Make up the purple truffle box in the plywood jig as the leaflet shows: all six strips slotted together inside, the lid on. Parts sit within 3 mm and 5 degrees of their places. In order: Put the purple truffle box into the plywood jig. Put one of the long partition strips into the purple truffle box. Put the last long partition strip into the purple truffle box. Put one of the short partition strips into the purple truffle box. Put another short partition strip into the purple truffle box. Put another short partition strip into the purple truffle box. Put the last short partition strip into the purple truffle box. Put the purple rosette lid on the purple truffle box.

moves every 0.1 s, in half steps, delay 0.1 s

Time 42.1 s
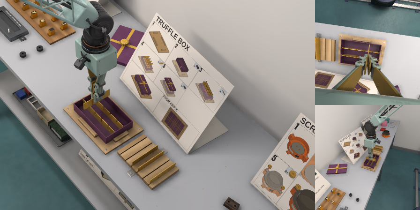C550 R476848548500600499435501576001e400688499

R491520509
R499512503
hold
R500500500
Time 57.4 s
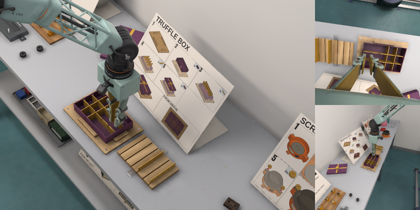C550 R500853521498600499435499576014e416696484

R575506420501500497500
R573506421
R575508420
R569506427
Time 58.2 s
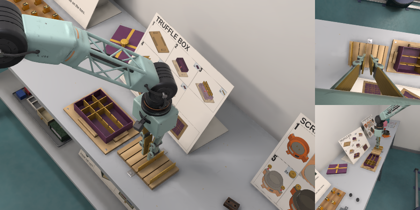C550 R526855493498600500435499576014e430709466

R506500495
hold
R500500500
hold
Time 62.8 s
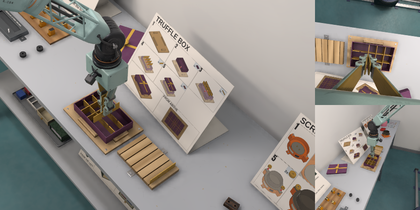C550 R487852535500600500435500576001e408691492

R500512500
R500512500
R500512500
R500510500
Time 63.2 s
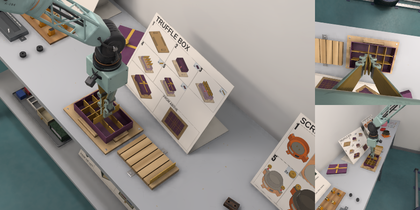C550 R487855535499600499435500576001e409693492

R500510500
R500512500
R500512500
R500512500
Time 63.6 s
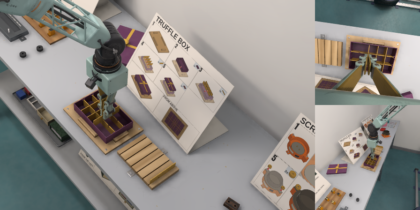C550 R487857535500600499435500576001e410694493

R500512500
R500512500
R500512500
R500510500
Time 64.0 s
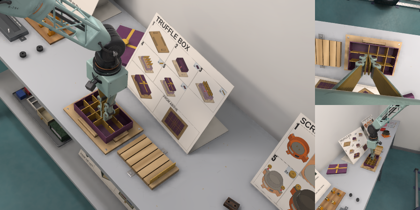C550 R487860535500600499435500576001e411696493

R500508500
R500504500
hold
hold
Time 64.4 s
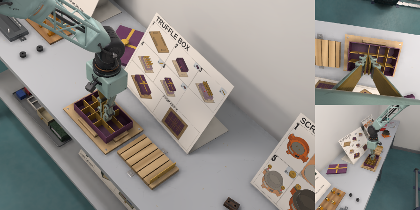C550 R487861535500600499435500576001e411696493

R500502500500500500510
R500502500500500500508
hold
hold
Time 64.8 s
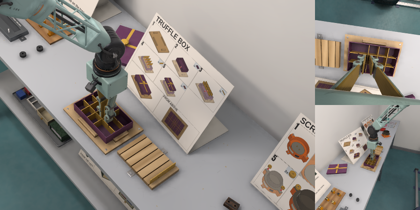C550 R487861535500600500435500576014e411696493

R500490500
R500476500
R505462496
R512456488
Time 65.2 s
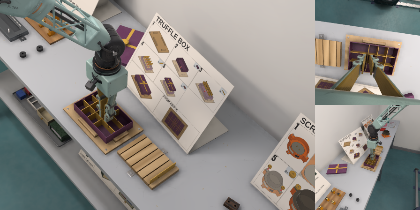C550 R487856534500600500435500576014e410694492

R527466472
R543484455
R560502436
R571508422
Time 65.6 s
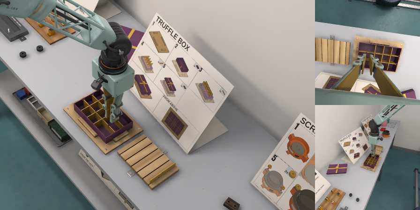C550 R495852525500600499435500576014e413694486

R578506417
R580508416
R580508416
R579506414
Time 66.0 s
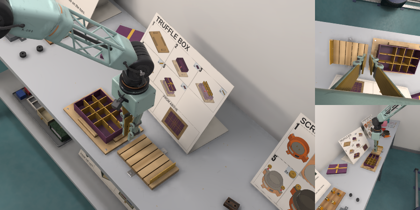C550 R512854508498600500435499576014e422701475

R580506416
R579506418
R574508423
R566508429
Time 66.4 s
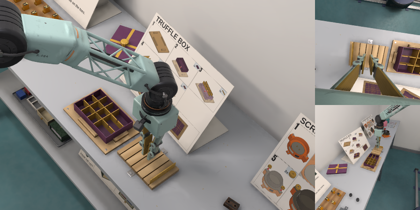C550 R528855490498600500435499576014e431710465

R551506445
R534504464
R518500482
R508500494
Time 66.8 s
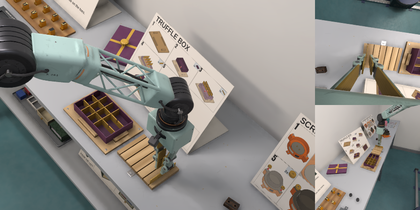C550 R536855481499600500435499576014e435715459

hold
hold
hold
hold
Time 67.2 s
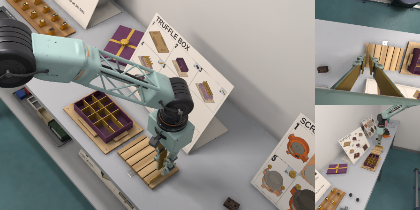C550 R536856481499600500435500576014e435715459

R500514500
R500526500
R500534500
R500528500
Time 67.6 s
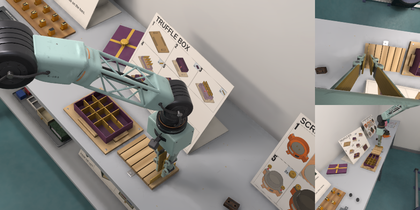C550 R536860481499600499435500576014e436717460

R500516500
R500506500
hold
R500500500500500500486
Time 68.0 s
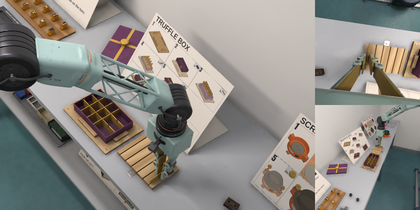C550 R536862481500600500435500576014e437718460

R500500500
hold
hold
hold
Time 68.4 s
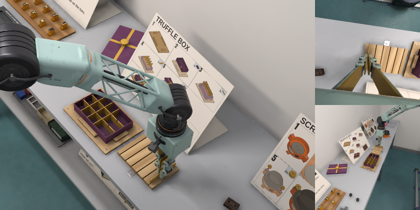C550 R536862481499600499435500576001e437718460

hold
R500498500
R500486500
R500468500
R497444504
R492432511
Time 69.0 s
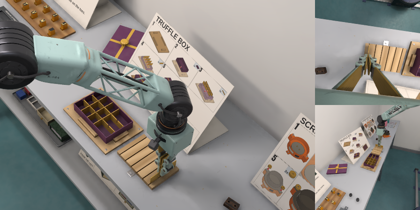C550 R536856481500600500435500576001e435714460

R473444528
R455464546
R440486564
R430494576
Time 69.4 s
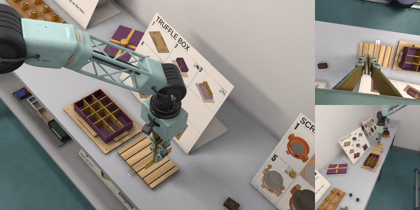C550 R528847490500600500435500576001e428704464

R423500581
R421500582
R422498583
R422500583
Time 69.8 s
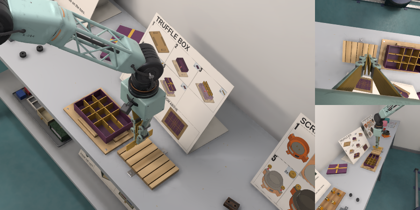C550 R512847508501600499435501576001e419696475

R423500581
R428500576
R440504564
R454508548
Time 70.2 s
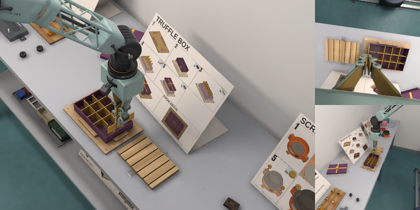C550 R497848524501600499435502576001e411691485

R472516529
R488524512
R497518504
hold
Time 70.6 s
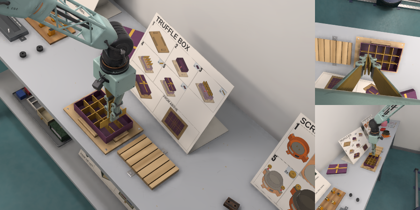C550 R493851528499600499435500576001e411693488

hold
hold
hold
R500502500
R499504498
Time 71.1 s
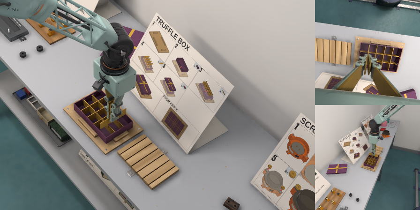C550 R493851528499600499435500576001e411692487

R499508498
R500510500
R500512500
R500512500
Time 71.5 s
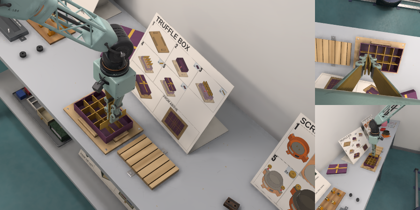C550 R493853528499600499435500576001e412693488

R500512500
R500514500
R500512500
R500512500
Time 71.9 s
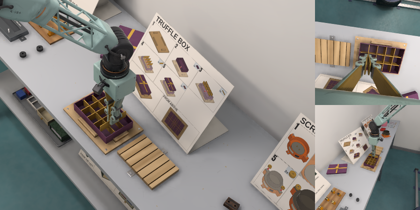C550 R493856528499600499435500576001e413695488

R498512501
R498512501
R500510500
R500510500
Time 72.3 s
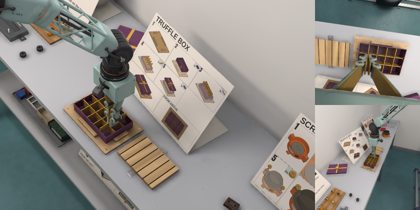C550 R493858528499600499435500576001e413696489

R500512500
R500512500
R500510500
R500508500
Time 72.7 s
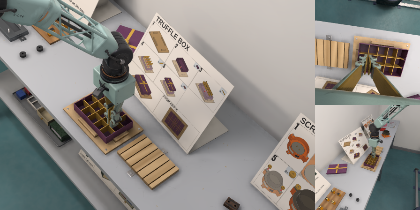C550 R493860528499600499435500576001e414697489

hold
hold
R500502500500500500510
R500502500500500500508
hold
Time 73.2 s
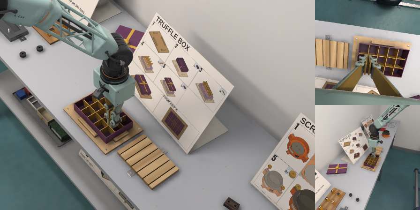C550 R493861528499600499435500576004e414698489

R500500500
R500496500
R500486500
R500472500
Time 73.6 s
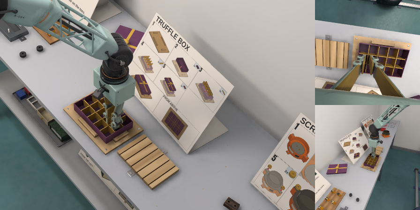C550 R493861528499600499435500576014e414697489

R500454500
R499444507500500500540
R495456527500500500540
R492476548502498499540
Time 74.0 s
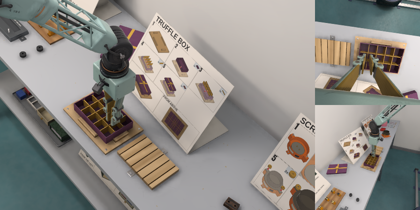C550 R492851529500600500435500576016e410692488

R488496572501496497534
R485502589503494496500
R481506604505492496500
R482506606505492496500
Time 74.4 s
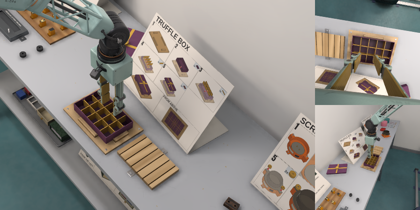C550 R490850545502600501432500574056e407694498

R480506607506494495500
R481508609506494495500
R483506608508492494500
R488504610508492494500
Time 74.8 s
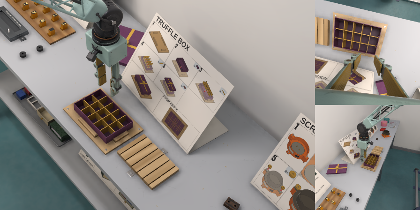C550 R486851567505600504429501570056e403699510

R493508607508494494500
R501506608509494496500
R507506607509492496500
R514508609508492494500
